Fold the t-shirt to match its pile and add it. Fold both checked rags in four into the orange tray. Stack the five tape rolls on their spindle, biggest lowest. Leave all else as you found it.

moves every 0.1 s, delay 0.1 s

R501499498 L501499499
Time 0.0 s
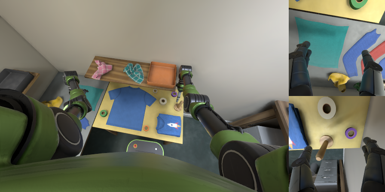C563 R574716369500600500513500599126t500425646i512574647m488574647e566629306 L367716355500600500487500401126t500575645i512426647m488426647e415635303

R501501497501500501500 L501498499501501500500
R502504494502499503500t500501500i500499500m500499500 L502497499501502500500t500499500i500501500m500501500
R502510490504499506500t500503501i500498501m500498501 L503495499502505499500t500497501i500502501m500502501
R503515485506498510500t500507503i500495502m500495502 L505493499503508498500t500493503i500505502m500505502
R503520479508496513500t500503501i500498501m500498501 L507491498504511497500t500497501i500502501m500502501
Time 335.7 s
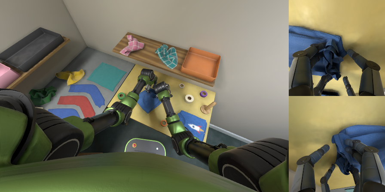C563 R536711359491600502431495428037t500473645i512527646m488527646e550652260 L514713376495599484570515570052t500535645i512466647m488466647e468641295

R500505499493501506500t500499500
R499503499495501505500
R499503499496500504500 L500500499
hold
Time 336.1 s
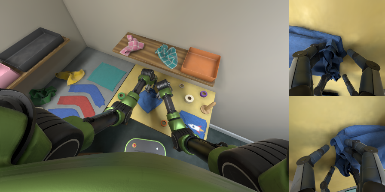C563 R535712358485599496431487429038t500472645i512527646m488527646e550651263 L514713376494599484570515570052t500535645i512466647m488466647e468641295

hold
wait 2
R500500499 L500500499
R500501499 L500501499
R499502499
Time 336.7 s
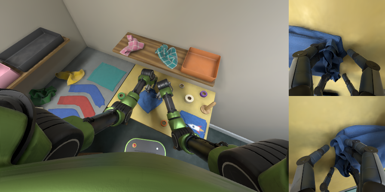C563 R535713358485599495431486429038t500472645i512527646m488527646e550651264 L515713376494599484570515570052t500535645i512466647m488466647e468641295

R499503499 L500502499
R499504499
R499504499
R499504499 L499502498t500500501
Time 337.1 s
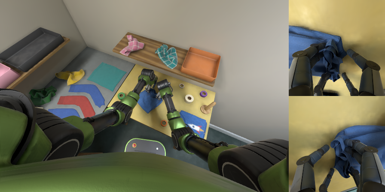C563 R535714358485599495431486429037t500472645i512526646m488527646e550651264 L515713376495599485570515570051t500535645i512466647m488466647e468641295

Ri500501501
R499503499
R500502499t500500501
hold
Rm500500501 L499503498
Rt500501500i500498500m500499500 Lt500497500i500502500m500502500
R499502498t500505499i500494499m500495499 Lt500493498i500505499m500505499
R498502498t500511497i500490498m500491498 L498502497t500487497i500509498m500509498
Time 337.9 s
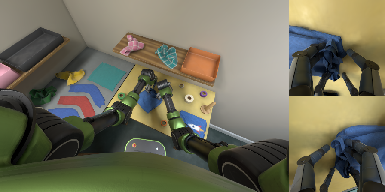C563 R535714359485599495431486429033t500475645i512525646m488525646e550651264 L515713376495599485570514570046t500531645i512468646m488468646e468641296

R498502497t500517494i500486496m500487496 Lt500480494i500516497m500515497
Rt500515495i500487497m500488497 L497500497t500483495i500515497m500515497
R499501498t500508498i500492498m500493499 L498500497t500489497
R499501498i500495500m500496500 L498501497t500498501i500505500m500505500
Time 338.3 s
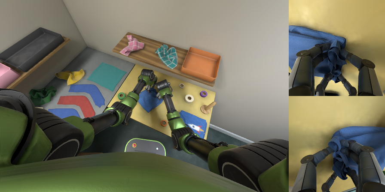C563 R535714358485599495431486429006t500490640i512514643m488513643e550651264 L514714375494599484570515570014t500513640i512481643m488482644e468641295

R499501498t500498502i500498501m500500501 L498501497t500503503i500501501m500501501
R499501498t500497502i500499501 Lt500504503i500500502m500499502
R499502498t500496503i500501502m500502502 L498502497t500506503i500498502m500497502
R498502497 L498502497t500508503i500496502m500495502
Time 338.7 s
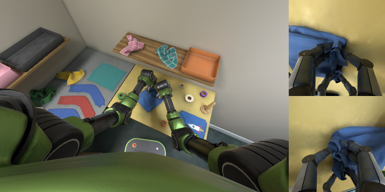C563 R534714358485599495431486429008t500487642i512513644m488513644e550651264 L514714375495599485570515570018t500517643i512482645m488482645e467642294

L497502497t500508503i500496502m500495502
R498503497t500503500i500499501m500498500 L497502497t500501501i500498501m500498501
Rt500504499i500499500 L497502497t500493498i500503500m500503500
R498502497t500507497i500496499m500495498 L497503496t500485495i500508498m500509498
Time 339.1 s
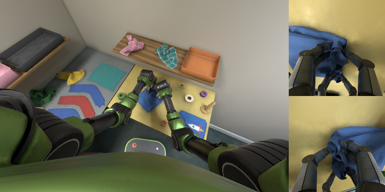C563 R534714357485599495431486429006t500488643i512511644m488512645e550651263 L513714374495599484570515570020t500519645i512482645m488482645e467642294

Rt500506498m500495499 L497502496t500479491i500514496m500515495
R499502497t500508497i500494499m500493498 Lt500481491i500514495m500515494
R499502498 L498501498t500486494i500513496m500513495
R499502497t500511495i500491498m500491497 L498501498
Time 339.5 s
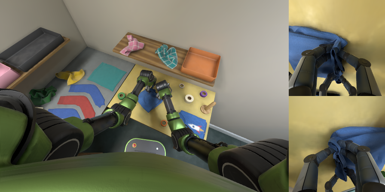C563 R534714357485599495431486429000t500492642i512508643m488508644e550651263 L512714374494599484570515570002t500508640i512488643m488489643e467643293

L498502497m500510497
R498503497t500513493i500489496m500490496 L498502497t500488495i500512496m500511496
Rt500513494 L497502497
R498502497t500515493i500489496m500490496 Li500512496m500511496
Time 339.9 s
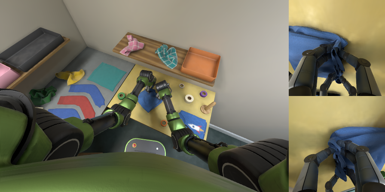C563 R533714357485599495431486429000t500492642i512507643m488507644e550651263 L512714373495599484570515570002t500508641i512488644m488490644e466643292

Ri500489496 L497502497t500487494
R498502497 L497502497i500512496m500512496
Ri500488496m500490496 L497502496
R498502497t500515492
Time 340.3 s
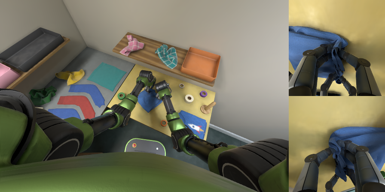C563 R533714356485599495431486429000t500493642i512507644m488506644e550651263 L511714373495599485570515570002t500508641i512489644m488490644e466644292

Li500513495m500512495
R499503497i500488495m500490495 Lt500486493
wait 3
R499501498 L498501498
R499500497 L498500497
R498498497500500499500 L497498497
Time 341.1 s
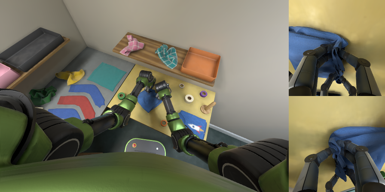C563 R533714356485599495431486429000t500493642i512506644m488506644e550651262 L511713373495599485570515570001t500509641i512489644m488491644e465644291

R498495497501500499500 L497495497501500499500
R498492497501500498500 L497492496
R498490496502500498500 L497490496502500498500
R497488496 L498488496
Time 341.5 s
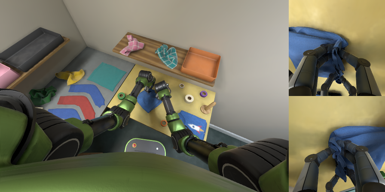C563 R532712355486599496431488429000t500493642i512506644m488505644e550651261 L510712372495599485570514570001t500508641i512489644m488491644e464645289

R497488496502500498500 L498488497502500498500
R497489497 L498489497
R498491497 L498491497
R498493498501500499500 L498492498501500499500
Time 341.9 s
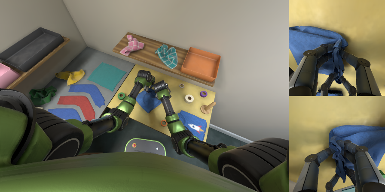C563 R531709354488599498431490428000t500493642i512506644m488505644e550652260 L510708371497599487570511570001t500508641i512489644m488491644e463646287

R499494498 L499494498
hold
hold
hold
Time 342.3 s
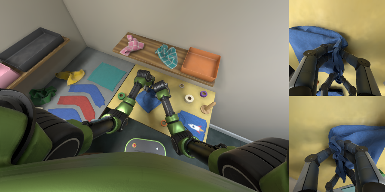C563 R531707354489599499431491428000t500493642i512506644m488505644e550652259 L510707371498599488570510570001t500508641i512489644m488491644e463647286

hold
R500503500
R501506500
R501508500
R502508501
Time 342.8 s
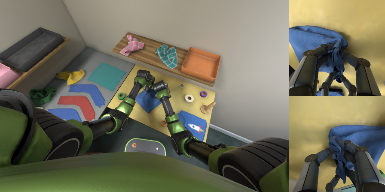C563 R531709354489599498431491428000t500493642i512506644m488505644e550652259 L510707371498599488570510570001t500508641i512489644m488491644e463647286

R501506501
R502503501t500513494i500490496m500492497
R502501501t500508497i500494498m500495498
R503499502t500506498i500495499m500497499
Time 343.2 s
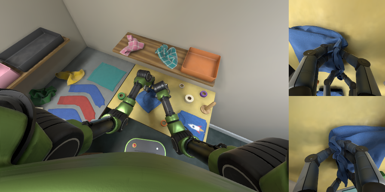C563 R532710355489599499431491428000t500493642i512507644m488506644e550652260 L510707371498599488570510570001t500508641i512489644m488491644e463647286

R503499502501501500500t500503499i500498500m500499500
R504498503t500496501i500504501m500505501
R504499503501501501500t500487503i500512502m500513503
R503499503t500490503i500509502m500509502
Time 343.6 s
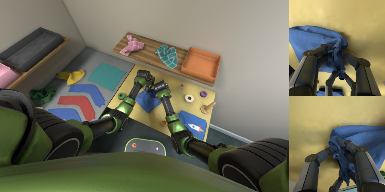C563 R533710356489599499430492429003t500490644i512510646m488510645e550652260 L510707371498599488570510570001t500508641i512489644m488491644e463647286

R502499502t500485502i500514501m500514501
R502499501t500495500i500505500m500505500
R501499500500500501500t500490500i500510500m500511500
R501500499499500502500t500497500i500503500m500504500
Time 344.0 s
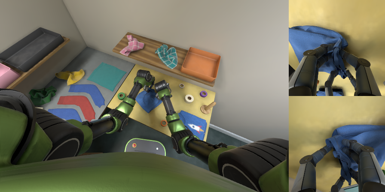C563 R534710357488599499430491429026t500478645i512521646m488521646e550652261 L509707371498599488570510570001t500508641i512489644m488491644e463647286

R500500499498500503500t500491500i500509500m500509500
R500500498t500497500i500504500m500503500
R499501498498500502500t500494500i500507500m500506500
Ri500504500
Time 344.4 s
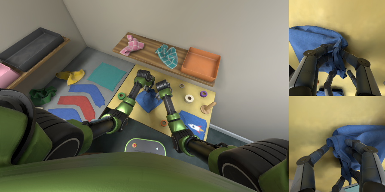C563 R534710356485599498431488429039t500471646i512528647m488528646e550651261 L510707371498599488570510570001t500508641i512489644m488491644e463647286

R499500498499500501500
hold
hold
hold
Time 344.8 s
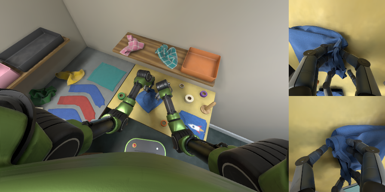C563 R533711356484599497431486429045t500468646i512531647m488531646e550651261 L510707370498599488570510570001t500508641i512489644m488491644e463647286

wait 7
R500502499498500501500
R501504500496499503500
R501506500494499504500
R502505500494499504500
R501504499
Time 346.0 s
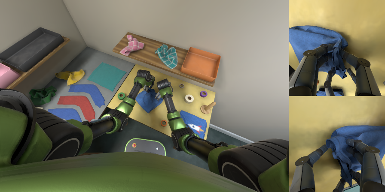C563 R534713356480598490432479430045t500468646i512531647m488531646e550651264 L510707371498599488570510570001t500508641i512489644m488491644e463647286

hold
hold
hold
hold
hold
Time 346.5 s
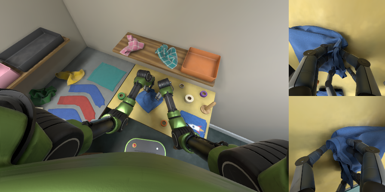C563 R534713356480597490432479430045t500469645i512531647m488531646e550650265 L510707370498599488570510570001t500508641i512489644m488491644e463647286

R500501500
hold
Rt500499500
R499501499
hold
hold
hold
R499502499t500498501
hold
hold
R499503499t500497501
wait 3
Rt500496501
hold
R499502498t500500501i500499500m500499500
R498502498t500504499i500496499m500496499
R498502497t500510498i500492499m500492499
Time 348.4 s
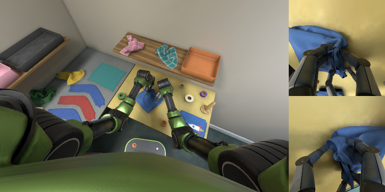C563 R534713357481598490432479430044t500469646i512531647m488530646e550650265 L510707371498599488570510570001t500508641i512489644m488491644e463647287

R497502497t500517495i500487497m500487497
R497501496t500522493i500483496m500484496
Ri500486496m500486496
R498500497t500508498i500491498m500492498
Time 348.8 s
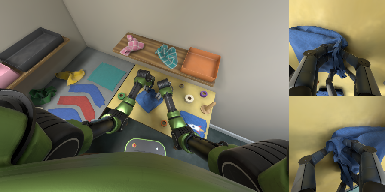C563 R533714356480597489432478430012t500488640i512517644m488517643e550650264 L509707370498599488570510570001t500508641i512489644m488491644e463647286

R498502497t500500502i500497501m500497501
R497503497t500496503i500500501m500501502
R497503497t500494504i500503502m500503503
R497503497t500492504i500505503m500505503
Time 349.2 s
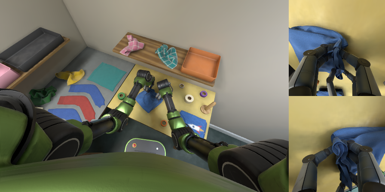C563 R532714355480597489432478430006t500489641i512513644m488513644e550651264 L510707371498599488570510570001t500508641i512489644m488491644e463647286

R498502497t500491504i500506503m500506503
R498502496t500495503i500504503m500503502
R498502496t500495502m500503501
Rt500497501m500501500
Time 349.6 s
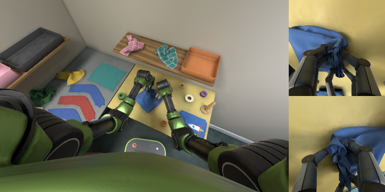C563 R532714355480597490432479430014t500485644i512515645m488517646e550651264 L510707371498599488570510570001t500508641i512489644m488491644e463647286

R498503496t500504499i500498500m500495499
R498503496t500511496i500493498m500490497
R498502496t500517492i500488495m500485494
R498501496t500518491i500486495m500484494
